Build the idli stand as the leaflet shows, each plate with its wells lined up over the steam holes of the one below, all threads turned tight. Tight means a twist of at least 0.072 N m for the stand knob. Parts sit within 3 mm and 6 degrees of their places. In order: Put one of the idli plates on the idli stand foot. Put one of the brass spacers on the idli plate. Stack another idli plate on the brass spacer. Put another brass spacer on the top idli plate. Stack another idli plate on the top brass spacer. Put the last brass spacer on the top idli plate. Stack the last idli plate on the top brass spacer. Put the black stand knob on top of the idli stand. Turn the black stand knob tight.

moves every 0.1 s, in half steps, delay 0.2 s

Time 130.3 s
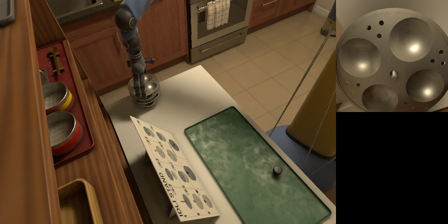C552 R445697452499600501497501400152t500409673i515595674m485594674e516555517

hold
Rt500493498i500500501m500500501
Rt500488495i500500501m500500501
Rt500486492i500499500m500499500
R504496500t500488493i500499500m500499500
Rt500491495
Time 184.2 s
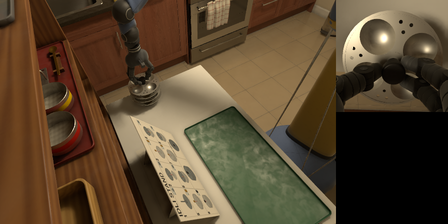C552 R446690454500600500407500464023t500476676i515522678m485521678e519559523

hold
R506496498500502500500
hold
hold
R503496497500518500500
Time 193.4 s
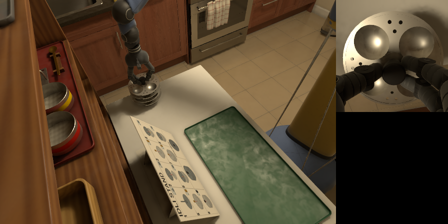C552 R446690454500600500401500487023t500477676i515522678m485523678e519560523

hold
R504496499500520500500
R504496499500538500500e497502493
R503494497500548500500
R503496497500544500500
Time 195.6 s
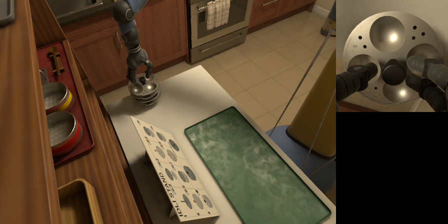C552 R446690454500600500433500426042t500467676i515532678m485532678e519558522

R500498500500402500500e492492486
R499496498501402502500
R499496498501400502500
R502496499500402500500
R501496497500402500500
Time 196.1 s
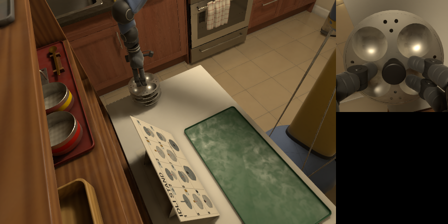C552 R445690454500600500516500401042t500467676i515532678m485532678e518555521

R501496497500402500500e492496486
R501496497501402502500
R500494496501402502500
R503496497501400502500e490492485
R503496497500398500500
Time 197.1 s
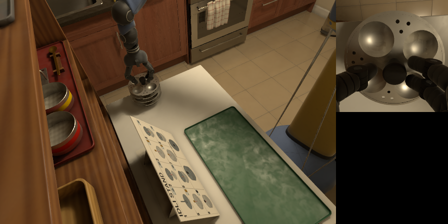C552 R444690453500600500592500540042t500467676i515532678m485532678e516551519

R506498498500398500500
R506496498500400500500e492488484
R506496500500430500500
R504494499501470502500
hold
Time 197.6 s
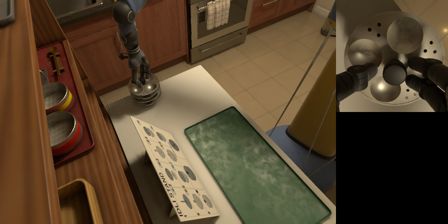C552 R445690453500600500523500597042t500467676i515532678m485532678e515548517

R502496499500500500500
hold
hold
R504496500t500502500i500498500m500497500
R505496502500502500500t500505500i500495500m500494500
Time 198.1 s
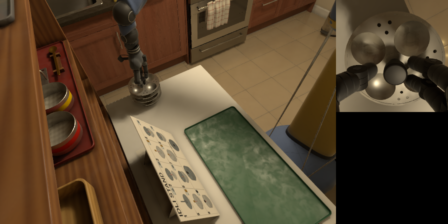C552 R445690453500600500510500600042t500467676i515532678m485532678e515547517

hold
R503496501500502500500t500504500i500495500m500494500
Rt500504500i500495500m500494500
R503496501500502500500t500504500i500495500m500494500
Rt500504500i500495500m500499499
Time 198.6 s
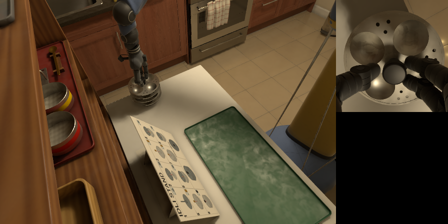C552 R445690453500600500511500599032t500472676i515527678m485526678e515547517

R504496499501506502500t500501500i500501500m500500499
R504496499501528502500t500505498i500496498m500495498
R502496499500552500500t500509496i500492497m500490497
R500496500500564500500t500510496i500490497m500489497
R500496500500566500500t500511496i500490497m500489497
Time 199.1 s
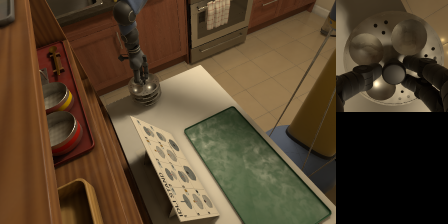C552 R445690453500600500520500598027t500475676i515525678m485524678e515547517

R500494500498570501500t500512496i500490497m500489497
R501494502498572501500i500489497m500488497e499508498
R501496502500572500500
R501496502500570500500t500513496i500490497
R501496502500572500500
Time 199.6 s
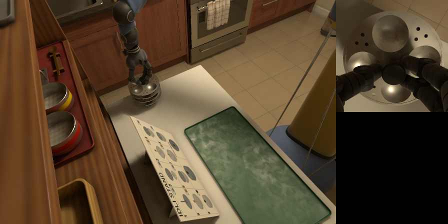C552 R445690453500600500573500569024t500476676i515523678m485522678e516550518

R501496504500572500500
R501496504501572502500
R501496504501572502500e499506496
R501496504500572500500
R501496504500570500500
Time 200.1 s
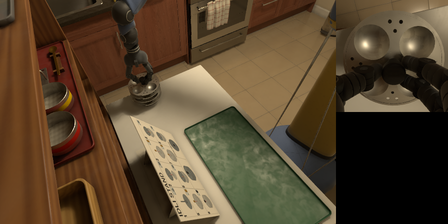C552 R445690453500600500599500511023t500477676i515523678m485522678e516552519

R503496503500572500500
R504496505500572500500
R504496505500572500500
R504496505500572500500
R505496502500572500500e498504494
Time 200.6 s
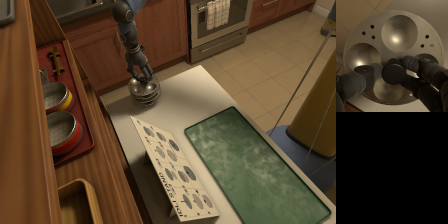C552 R445690454500600500585500448023t500477676i515523678m485522678e517554520

R505496502500572500500
R505496502500572500500
R507496502500572500500
R507496502500572500500
R507496502502566499500
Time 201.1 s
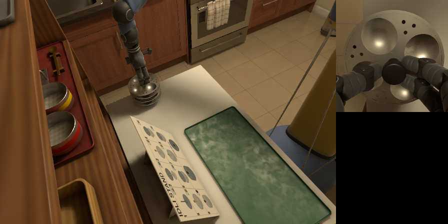C552 R445690454500600499536499407023t500477676i515523678m485522678e518555521

R507496502502542499500
R504496500500516500500
R504496500
hold
R504496500500504500500
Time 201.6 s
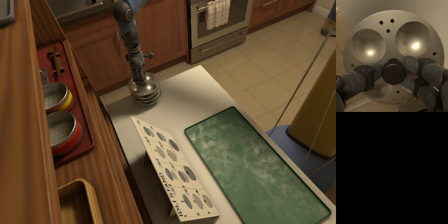C552 R445690455500600500492500400023t500477676i515523678m485522678e518557522

R504496500500520500500
R504496500500536500500
R506496500500546500500
R506496500500546500500e495504491
R504496499500530500500
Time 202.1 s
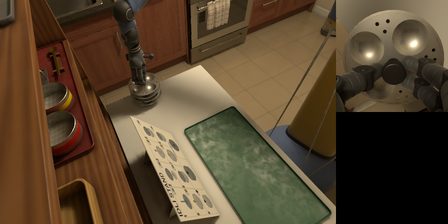C552 R445690455500600500479500402023t500477676i515523678m485522678e519557522

hold
R502496499
hold
R502496499500504500500
R504496499500520500500
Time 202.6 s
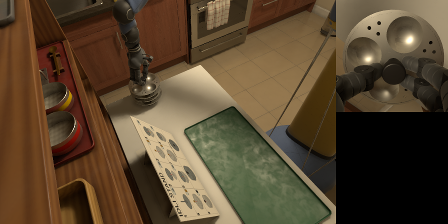C552 R446690455500600500458500409023t500477676i515523678m485522678e519557522

R504496499500538500500
R504496499500548500500
R504496499500546500500
R504496499500530500500
hold
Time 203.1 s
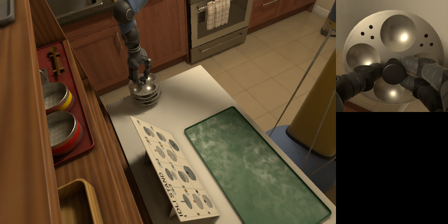C552 R446690455500600500436500423023t500477676i515523678m485522678e519558523

hold
R504496500500520500500
R504496500501536502500
R504496499501530502500
R504496499
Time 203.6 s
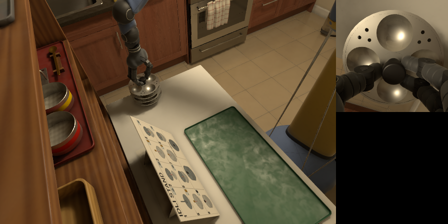C552 R446690454500600500424500435023t500477676i515523678m485522678e519558523

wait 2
Rt500506498i500495499m500494498
Rt500501500i500499500m500499500
Rt500498500i500502500m500502500
R504496500500502500500t500497500i500503500m500503500
Rt500496500i500504500m500504500
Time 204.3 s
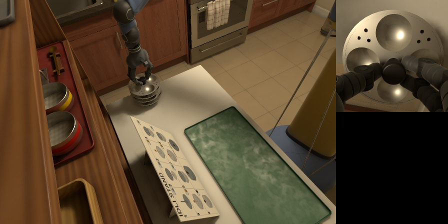C552 R446690454500600500419500442024t500476676i515523678m485522678e519559523

R502494499t500492500i500508500m500510500
R502476499t500485500i500516500m500519499
R504456499t500478500i500522500m500523499
R504448500500500511500t500476500i500524500m500524499e511478524
R507450502500500522500t500483500m500516500
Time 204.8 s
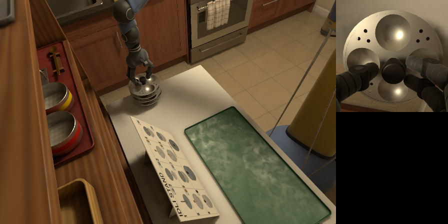C552 R446689454500600500418500442043t500467677i515532678m485532679e519558523

R513452499499500530500
R516452498500500534500m500503500
R521454498499500537500
R523456499499500535500
R528458500499500535500
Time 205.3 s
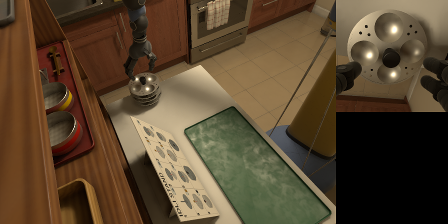C552 R447676454480598501420484442089t500444677i515555678m485555678e526553535

R528458500499500537500
R530458499501500536500
R530458499500500534500
R528460500499500535500
R528460500499498537500
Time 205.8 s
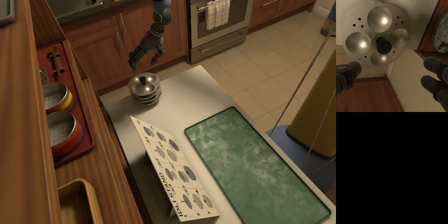C552 R452665454450587501429460442090t500443677i515556678m485556678e536550548

R526462501500500534500
R523466499499500530500
R518472497499500524500
R515478501501500519500
R509486501
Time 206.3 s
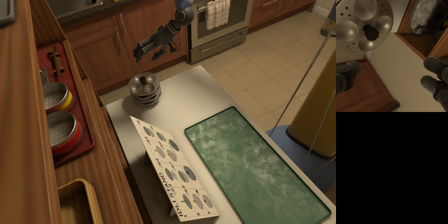C552 R458656454427568501444441442090t500443677i515556678m485556678e544548556

R504492500500498504500
hold
hold
hold
hold
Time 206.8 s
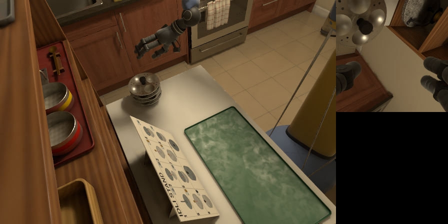C552 R459653454421562501449436442090t500443677i515556678m485556678e547547558

hold
hold
hold
hold
hold
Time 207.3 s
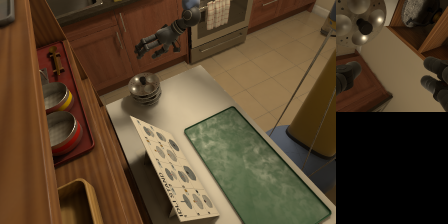C552 R459653454421562500450436442090t500443677i515556678m485556678e547547558

hold
hold
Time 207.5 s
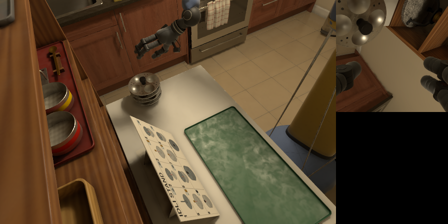C552 R459653454421562500450436442090t500443677i515556678m485556678e547547558

R504496499
done
